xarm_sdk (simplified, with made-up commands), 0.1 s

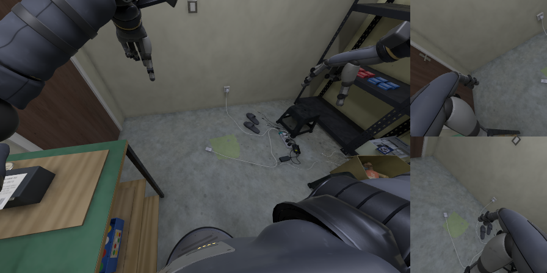R 348 -504 297, 0 0 -100, 100 0 0, 96, tips 15 -12 123, 24 105 124, 6 106 125, -10 40 66, -21 39 60. L 613 -27 333, 0 0 -100, -100 0 0, 96, tips 15 12 123, 23 -106 124, 6 -106 125, -10 -40 66, -21 -40 59. Base. Camera 126 -29 528, 60 -24 -76, -37 -93 0
right.set_servo_cartesian([347.8, -504.3, 297.0, -179.8, 0.0, 90.0])
right.set_gripper_position(850)
right.move_thumb(15.0, -12.3, 123.0)
right.move_index(23.7, 105.4, 124.3)
right.move_middle(6.1, 106.3, 125.3)
right.move_ring(-9.9, 40.0, 66.3)
right.move_little(-21.1, 39.0, 60.0)
left.set_servo_cartesian([613.4, -26.9, 333.1, 179.7, 0.0, -90.0])
left.set_gripper_position(850)
left.move_thumb(15.1, 12.3, 123.0)
left.move_index(23.2, -105.6, 124.3)
left.move_middle(5.9, -106.2, 125.3)
left.move_ring(-9.6, -39.9, 66.5)
left.move_little(-20.8, -39.5, 59.3)
base.move(0.0, 0.0, 0.0)

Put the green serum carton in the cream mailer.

right.set_servo_cartesian([344.6, -504.4, 298.0, -179.9, 0.0, 90.0])
right.move_thumb(14.9, -12.0, 123.1)
right.move_index(23.8, 105.4, 124.3)
right.move_middle(5.4, 106.3, 125.3)
right.move_ring(-10.0, 40.3, 66.3)
right.move_little(-21.4, 39.2, 60.2)
left.set_servo_cartesian([610.2, -27.2, 334.9, 179.9, 0.0, -90.0])
left.move_thumb(15.1, 12.0, 123.1)
left.move_index(22.6, -105.7, 124.2)
left.move_middle(5.5, -106.2, 125.3)
left.move_ring(-9.7, -39.8, 66.3)
left.move_little(-20.6, -39.5, 59.3)
base.move(20.1, 0.0, 0.0)
